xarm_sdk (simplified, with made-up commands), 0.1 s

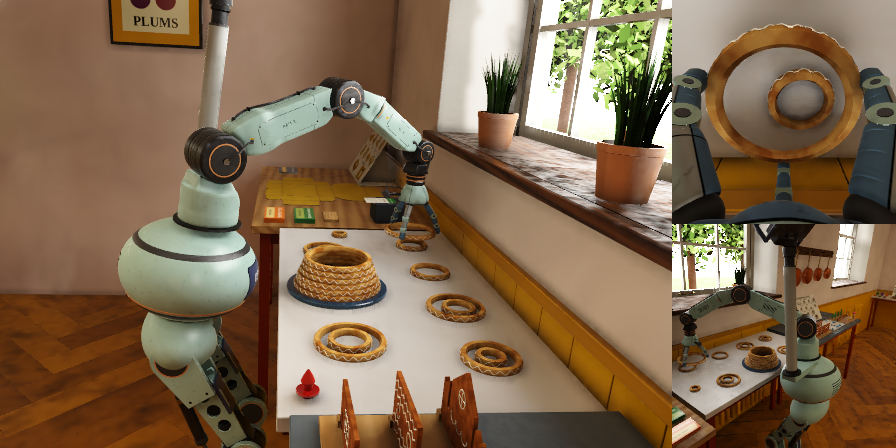R 553 321 866, 0 0 -100, 50 87 0, 142, tips 0 -88 143, 76 43 144, -74 42 145. Base. Camera 134 -1335 1359, 10 96 -28, 99 -9 5
arm.set_servo_cartesian([553.3, 320.8, 865.9, -179.8, 0.0, 150.0])
arm.set_gripper_position(850)
arm.move_thumb(0.0, -87.6, 143.2)
arm.move_index(76.1, 43.4, 143.9)
arm.move_middle(-74.4, 42.4, 144.9)
base.move(0.0, 0.0, 0.0)

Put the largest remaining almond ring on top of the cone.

arm.set_servo_cartesian([521.2, 279.7, 882.9, -179.4, -0.3, 150.0])
arm.move_thumb(0.0, -75.4, 147.4)
arm.move_index(57.1, 32.8, 151.1)
arm.move_middle(-56.2, 32.7, 151.6)
base.move(-0.1, -0.2, 0.0)
